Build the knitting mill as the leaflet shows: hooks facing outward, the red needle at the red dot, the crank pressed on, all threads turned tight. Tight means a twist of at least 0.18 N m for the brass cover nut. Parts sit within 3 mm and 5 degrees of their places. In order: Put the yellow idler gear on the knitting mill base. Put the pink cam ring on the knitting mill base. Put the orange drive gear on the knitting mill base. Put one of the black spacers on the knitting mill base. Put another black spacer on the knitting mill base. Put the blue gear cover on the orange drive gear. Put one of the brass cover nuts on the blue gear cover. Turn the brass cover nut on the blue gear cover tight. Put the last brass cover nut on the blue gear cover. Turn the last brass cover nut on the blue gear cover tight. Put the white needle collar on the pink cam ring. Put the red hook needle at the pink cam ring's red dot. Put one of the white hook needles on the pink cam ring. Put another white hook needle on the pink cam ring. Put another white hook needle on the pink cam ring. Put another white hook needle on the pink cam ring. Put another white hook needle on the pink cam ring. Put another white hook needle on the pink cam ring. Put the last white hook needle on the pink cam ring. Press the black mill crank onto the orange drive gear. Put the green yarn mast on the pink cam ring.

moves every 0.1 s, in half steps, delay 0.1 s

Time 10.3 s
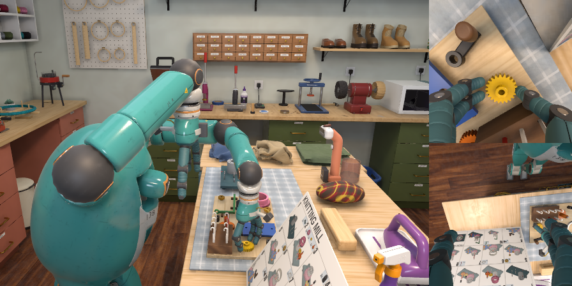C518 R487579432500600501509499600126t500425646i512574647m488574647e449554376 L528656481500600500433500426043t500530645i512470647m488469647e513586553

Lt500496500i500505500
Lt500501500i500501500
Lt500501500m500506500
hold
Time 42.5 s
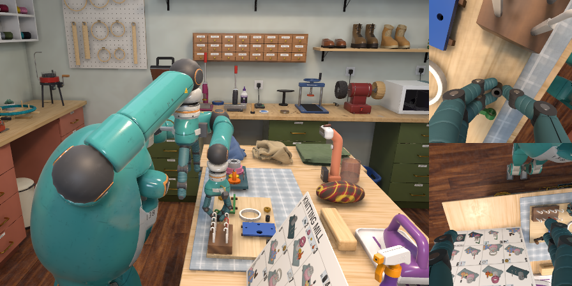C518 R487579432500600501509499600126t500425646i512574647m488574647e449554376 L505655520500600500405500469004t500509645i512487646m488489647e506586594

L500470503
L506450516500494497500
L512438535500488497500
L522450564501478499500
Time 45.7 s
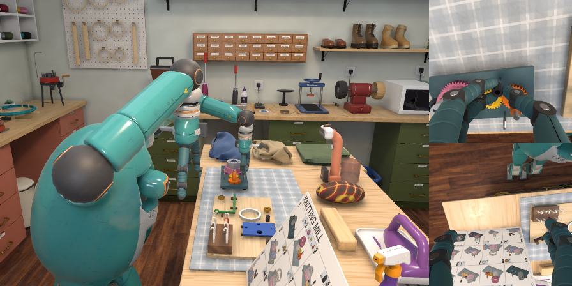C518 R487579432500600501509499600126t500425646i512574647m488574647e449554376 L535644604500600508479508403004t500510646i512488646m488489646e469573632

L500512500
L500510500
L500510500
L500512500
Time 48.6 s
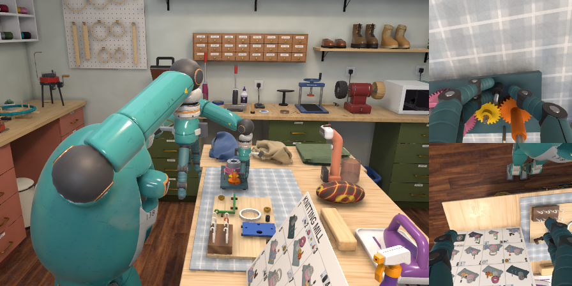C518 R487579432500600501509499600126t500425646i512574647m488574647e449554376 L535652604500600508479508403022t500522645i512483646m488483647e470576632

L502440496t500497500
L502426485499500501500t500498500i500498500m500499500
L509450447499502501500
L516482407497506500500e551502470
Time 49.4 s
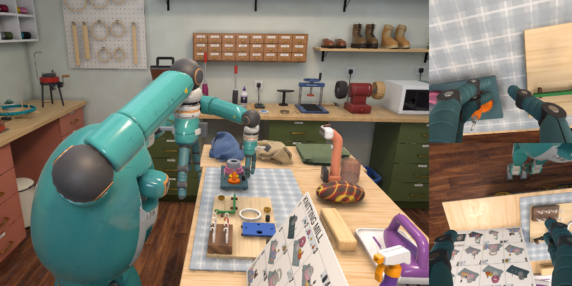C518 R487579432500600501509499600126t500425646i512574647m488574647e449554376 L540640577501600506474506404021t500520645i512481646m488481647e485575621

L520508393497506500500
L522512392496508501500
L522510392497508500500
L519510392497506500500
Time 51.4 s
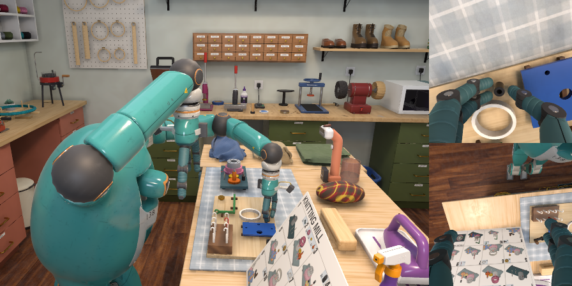C518 R487579432500600501509499600126t500425646i512574647m488574647e449554376 L551656521500600500463500407021t500520645i512481646m488481647e510587583

hold
Lt500496500i500504500m500505500
Lt500495500
Lt500495500i500504500m500506500
Lt500495500i500505500m500506500
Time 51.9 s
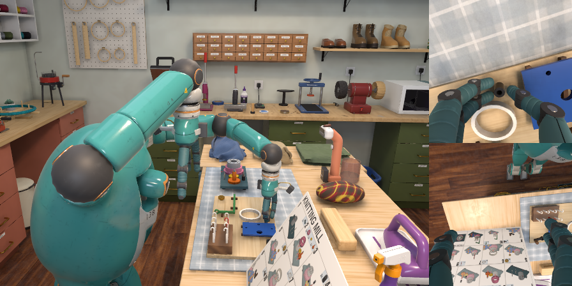C518 R487579432500600501509499600126t500425646i512574647m488574647e449554376 L551656521500600500463500407015t500516645i512484646m488485647e510587583

Lt500495500m500506500
Lt500495500i500504500m500506500
Lt500499500i500505500m500506500
Lt500498499i500501500m500503499
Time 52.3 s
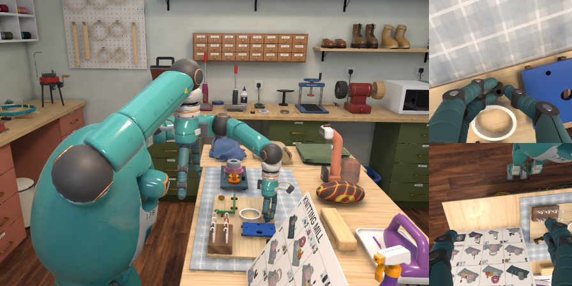C518 R487579432500600501509499600126t500425646i512574647m488574647e449554376 L551656521500600500463500407007t500512646i512488647m488490648e510587583

Lt500494497i500504498m500505497
Lt500489495i500506497m500507496
Lt500488495i500507497m500508496
hold
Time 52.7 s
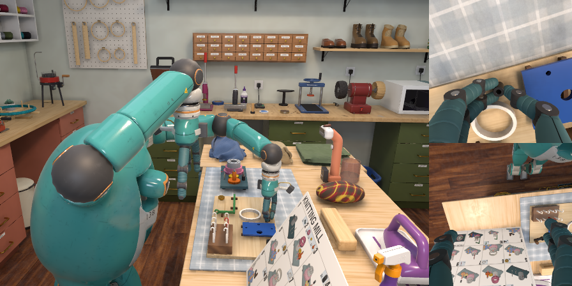C518 R487579432500600501509499600126t500425646i512574647m488574647e449554376 L551656521500600500463500407004t500511645i512489646m488491647e510587583

Li500507497
hold
hold
L500488500
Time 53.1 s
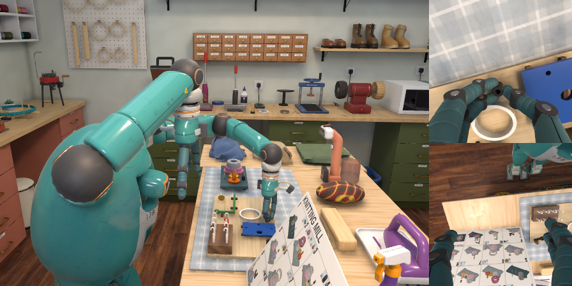C518 R487579432500600501509499600126t500425646i512574647m488574647e449554376 L551656521500600500463500407004t500510645i512488646m488491646e510587583

L498474504
L490460519
L481456541
L469462568503500500500
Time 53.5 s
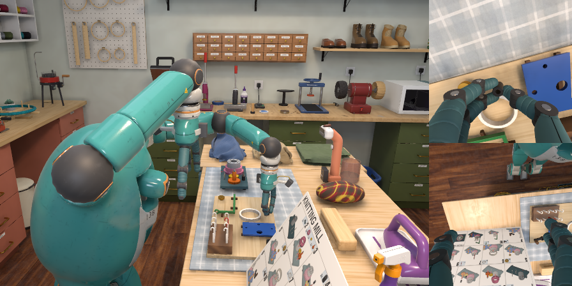C518 R487579432500600501509499600126t500425646i512574647m488574647e449554376 L549648526500600500463500407004t500510645i512488646m488491646e508583589

L461474586
L459480593501500499500
L459482593
L458484594503500500500
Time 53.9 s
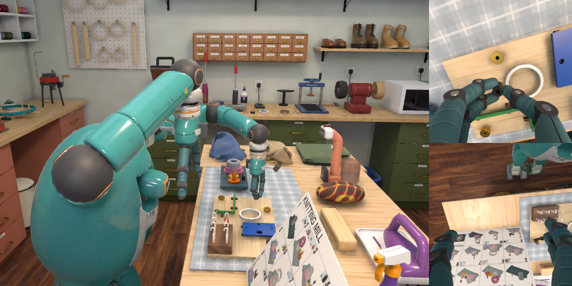C518 R487579432500600501509499600126t500425646i512574647m488574647e449554376 L540643545502600501463501407004t500510645i512488646m488491646e498579607

L458484594
L459484593e431476570
L459482593503500500500e427472563
L458482591
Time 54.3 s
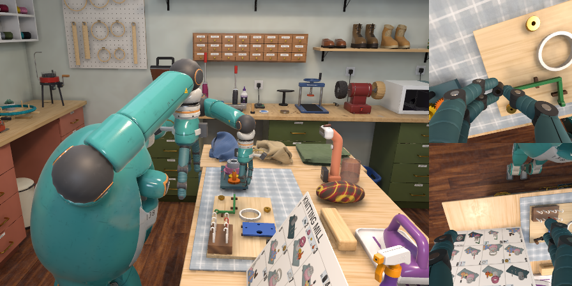C518 R487579432500600501509499600126t500425646i512574647m488574647e449554376 L531639566502600503463503407004t500510645i512488646m488491646e483574623

L459482593
L459484593503500500500
L459484593
L459484593
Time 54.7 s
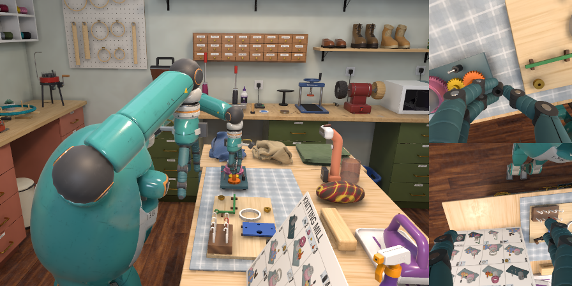C518 R487579432500600501509499600126t500425646i512574647m488574647e449554376 L521635587503600504463505407004t500510645i512488646m488491646e463569633

L460488590
L468508575501500499500
L476528557
L487534530
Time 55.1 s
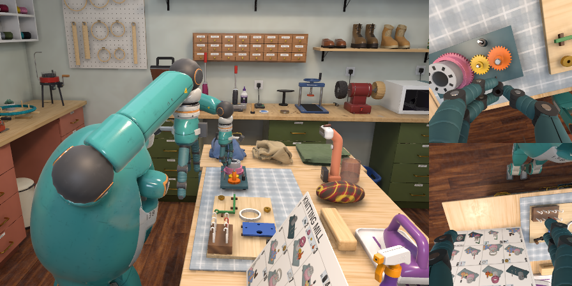C518 R487579432500600501509499600126t500425646i512574647m488574647e449554376 L514636604503600505463505407004t500510645i512488646m488491646e448566637

L497528508t500491496i500509496
L500516500
hold
hold
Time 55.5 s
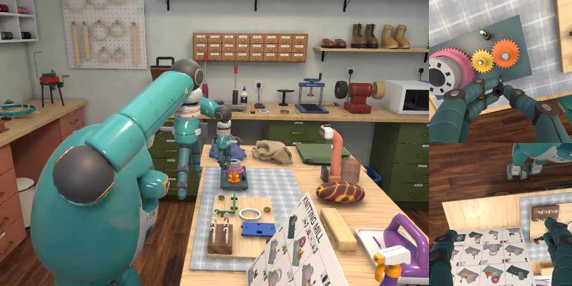C518 R487579432500600501509499600126t500425646i512574647m488574647e449554376 L513640605503600505463506407003t500510645i512489646m488491646e447566638

hold
L500504500501500501500
L501510499
L503512500500500503500
L500512500
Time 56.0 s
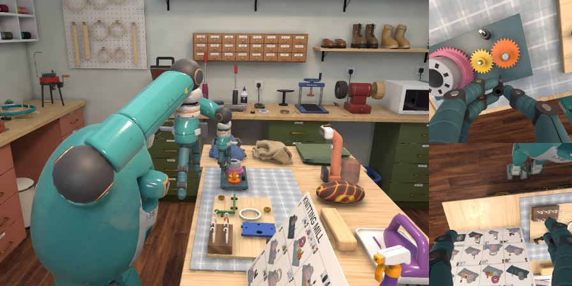C518 R487579432500600501509499600126t500425646i512574647m488574647e449554376 L513642605502600505462505408003t500510645i512489646m488491646e449567637

L500512500
L500510500
L500510500
L500510500
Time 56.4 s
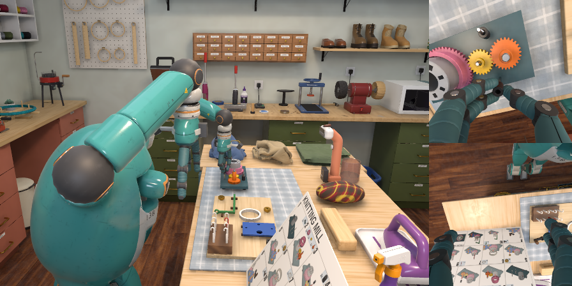C518 R487579432500600501509499600126t500425646i512574647m488574647e449554376 L513644605501600505462505408003t500510645i512489646m488491646e449567637

L500512500
L500512500
L500512500
L500512500
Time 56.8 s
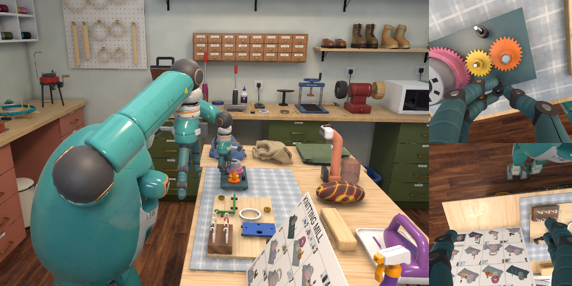C518 R487579432500600501509499600126t500425646i512574647m488574647e449554376 L513647605501600505462505408003t500510645i512489646m488491646e450568637

L500510500
L500510500
L500512500
L501512499
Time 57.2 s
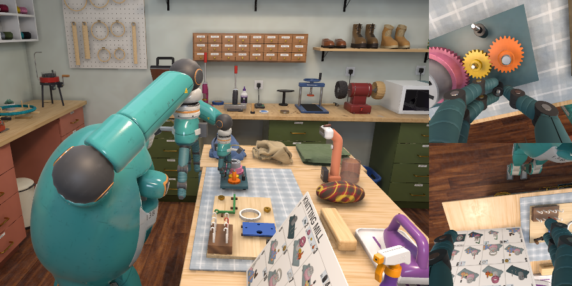C518 R487579432500600501509499600126t500425646i512574647m488574647e449554376 L513649605501600505462505408003t500510645i512489646m488491646e450568637

L501512499
L500510500
L500510500
L500508500
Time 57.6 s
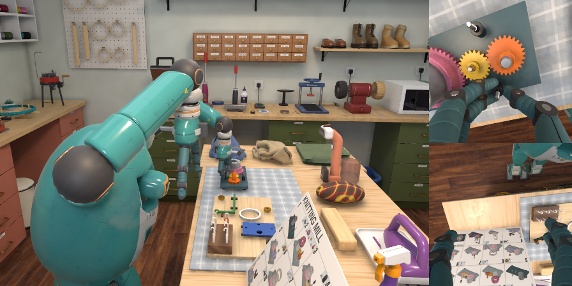C518 R487579432500600501509499600126t500425646i512574647m488574647e449554376 L513652605501600505462505408003t500510645i512489646m488491646e451569637

L500506500
hold
L500500500
hold
Lt500492497i500507497m500506498
Lt500497499i500503499m500503499
Lt500501500i500499500m500499500
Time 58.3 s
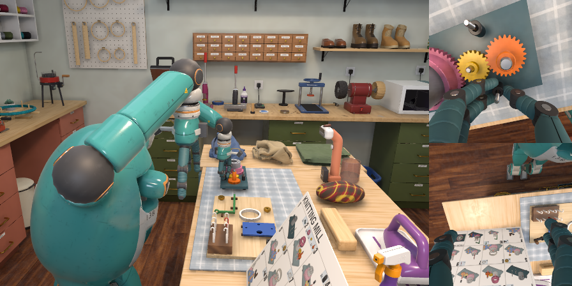C518 R487579432500600501509499600126t500425646i512574647m488574647e449554376 L513652605501600505462505408004t500510645i512489646m488491646e451569637

Lt500502500i500498500m500498500
Lt500503500i500497500m500497500
Lt500504500i500496500m500496500
Lt500506500i500494500m500492500
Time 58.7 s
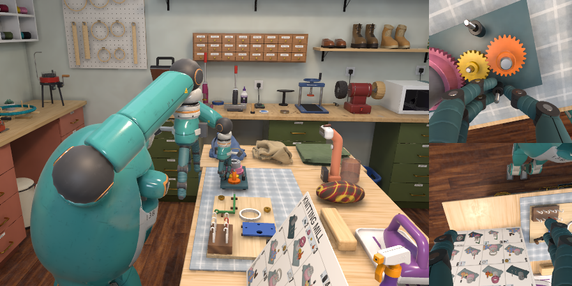C518 R487579432500600501509499600126t500425646i512574647m488574647e449554376 L513652605501600505462505408009t500513645i512486646m488489647e451569637

Li500496500m500494500
Li500499500
hold
hold
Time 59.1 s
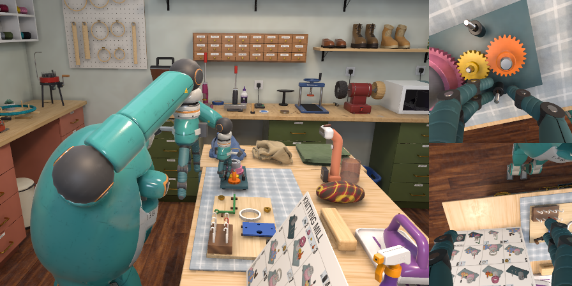C518 R487579432500600501509499600126t500425646i512574647m488574647e449554376 L513652605501600505462505408019t500519645i512482646m488482647e451569637

L500488500
L500474500
L500448500
L500422500t500503500i500497500m500497500
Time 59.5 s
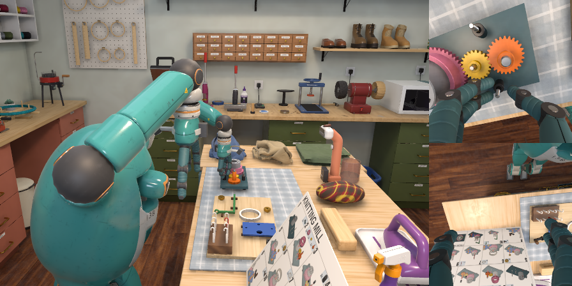C518 R487579432500600501509499600126t500425646i512574647m488574647e449554376 L513646605502600505462505408019t500519645i512483646m488482647e450568637

L504418480500508500500t500511500i500488500m500489500
L511430452500516500500t500519500i500480500m500481500
L520458423499526501500t500525500i500474500m500475500
L525488405499534501500t500528500i500472500m500472500e573510480
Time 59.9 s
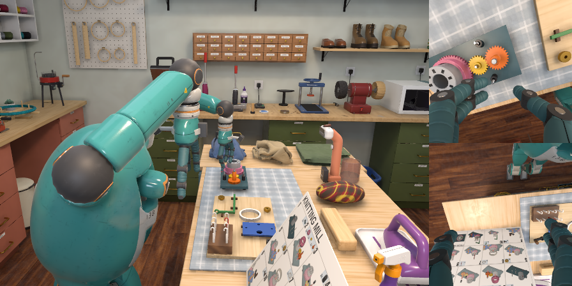C518 R487579432500600501509499600126t500425646i512574647m488574647e449554376 L516631595502600504452505412052t500535646i512466647m488466647e454567636

L528510397499538501500t500528500i500471500m500471500e587512471
L530518395500538500500t500523500i500474500m500473499
L529524394499538501500t500517500
L528522397499538501500m500491499
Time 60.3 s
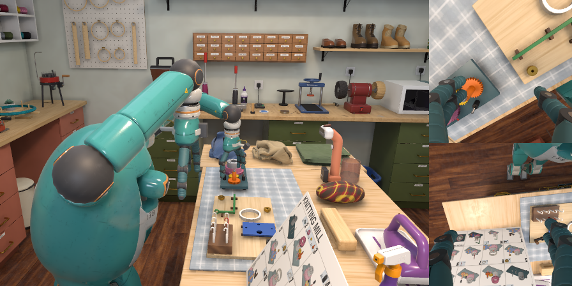C518 R487579432500600501509499600126t500425646i512574647m488574647e449554376 L522635572502600503429504430114t500565646i512434647m488434647e474571628

L528522397499536501500
L528524397497536500500e579520435
L528524397497536500500
L527524398500536500500
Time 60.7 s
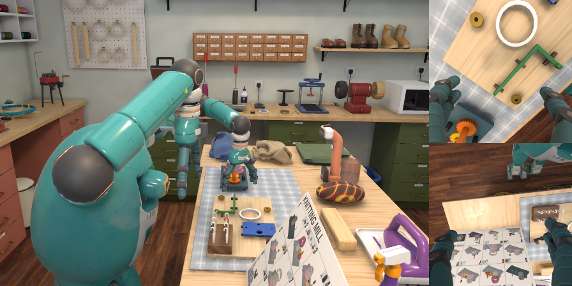C518 R487579432500600501509499600126t500425646i512574647m488574647e449554376 L529640548502600501412502453120t500569646i512432647m488432647e493576614

L526526397499538501500
L530522395499538501500
L528522397499536501500
L527524395499536499500
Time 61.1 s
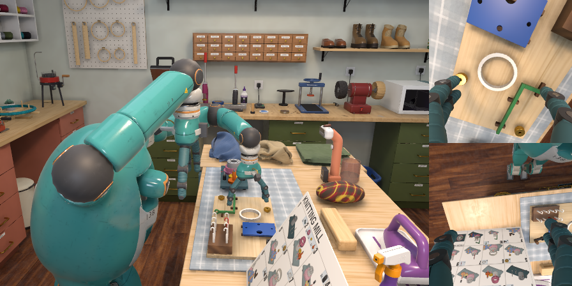C518 R487579432500600501509499600126t500425646i512574647m488574647e449554376 L535646525500600501402500480121t500569646i512432647m488432647e506582594

L525522402499536499500e533514408
L525520411499532501500e526510412
L519516432499524501500
L511510455499516499500
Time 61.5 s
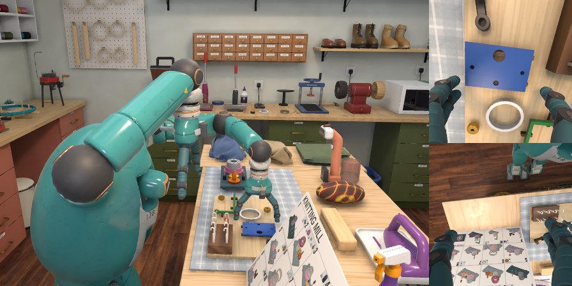C518 R487579432500600501509499600126t500425646i512574647m488574647e449554376 L540650506499600500400499503121t500569646i512432647m488432647e512585575

L505502479
L502502496500502500500
hold
hold
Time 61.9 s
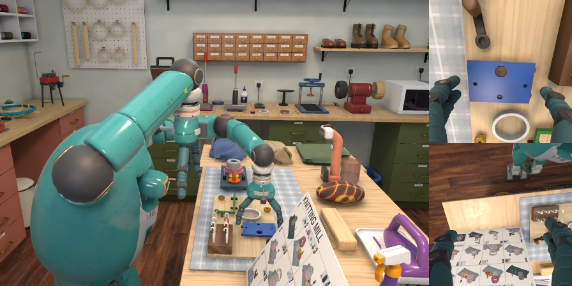C518 R487579432500600501509499600126t500425646i512574647m488574647e449554376 L541651504500600500400500507121t500569646i512432647m488432647e512586572

L500510500
L500520500
L501526501
L501524501
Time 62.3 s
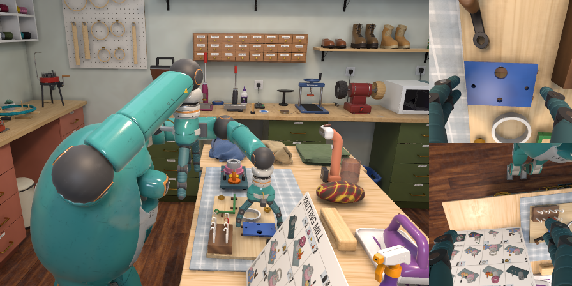C518 R487579432500600501509499600126t500425646i512574647m488574647e449554376 L541654504500600500400500507121t500569646i512432647m488432647e512588572

L500514500
hold
hold
Lt500495500i500508500m500505500
Li500510500
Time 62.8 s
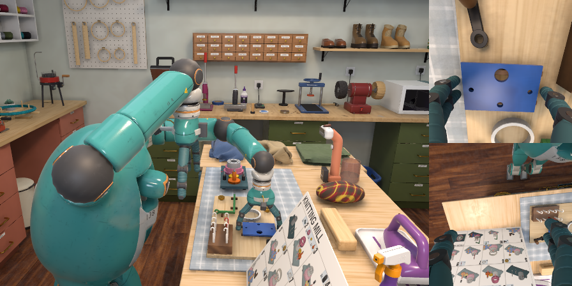C518 R487579432500600501509499600126t500425646i512574647m488574647e449554376 L541656504500600500400500507119t500569646i512433647m488433647e512589572

Li500504500m500505500
Lt500498500i500503500m500505500
Lt500503500i500499500m500505500
Lt500482502i500516501m500514502
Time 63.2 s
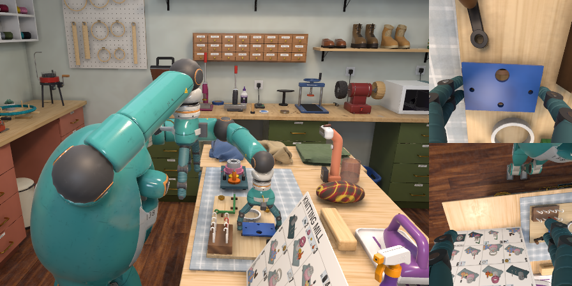C518 R487579432500600501509499600126t500425646i512574647m488574647e449554376 L541656504500600500400500507109t500565646i512439647m488439647e512589572

Lt500460500i500532500m500530501
Lt500443494i500543497m500542498
Lt500450496i500539498m500538499
Lt500454495i500538497m500537498
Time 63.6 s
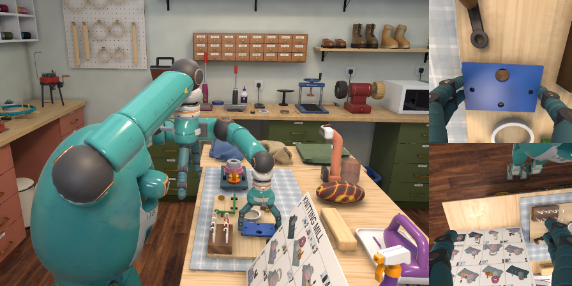C518 R487579432500600501509499600126t500425646i512574647m488574647e449554376 L541656504500600500400500507103t500562646i512442647m488442647e512589572

Lt500460497i500533498m500531499
Lt500466499i500528499m500526500
Lt500474501i500522501m500520501
L500494500t500481502i500516501m500514501
L500480500t500489502i500511501m500508501
L497470521t500492502i500508501m500506501
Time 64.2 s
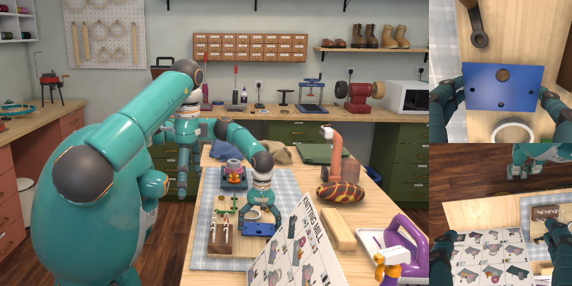C518 R487579432500600501509499600126t500425646i512574647m488574647e449554376 L541655504500600500400500507104t500563646i512442647m488442647e512588572

L491470556t500492501i500507500m500504500
L487474587500498500500t500490502i500507501m500506501
L484478603t500486502i500510501m500509501
L483478607t500486502i500512501m500510501
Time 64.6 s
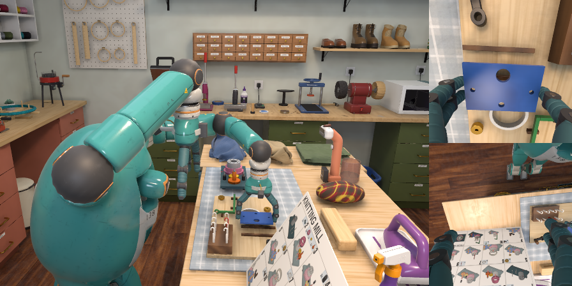C518 R487579432500600501509499600126t500425646i512574647m488574647e449554376 L539649517500600500400500506106t500564646i512441646m488441647e508584589

L483478607t500485502i500513501m500511501
L483478607
L484478608500498500500
L484478608e437474580
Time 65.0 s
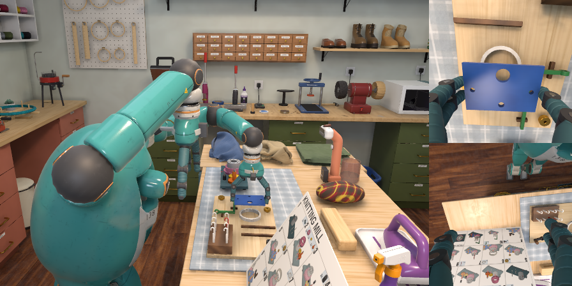C518 R487579432500600501509499600126t500425646i512574647m488574647e449554376 L535644541501600500400501506105t500564646i512442646m488442647e497580609

L483478607m500510501e432476574
L483478607e430478566
L484478608t500486501i500512501e426476558
L484480605501498501500m500509501
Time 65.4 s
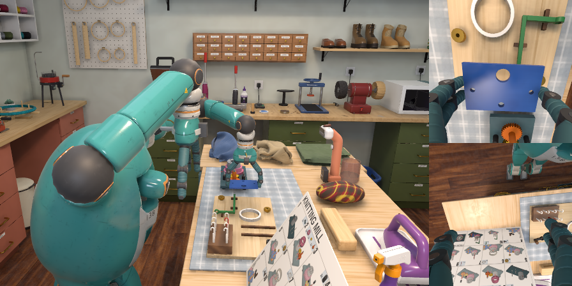C518 R487579432500600501509499600126t500425646i512574647m488574647e449554376 L531639565501600500400501505105t500564646i512442646m488442647e481575624

L484478605
L483480607t500487502i500511501
L484478608t500488502i500510501m500508501
L487490600t500489502m500507501
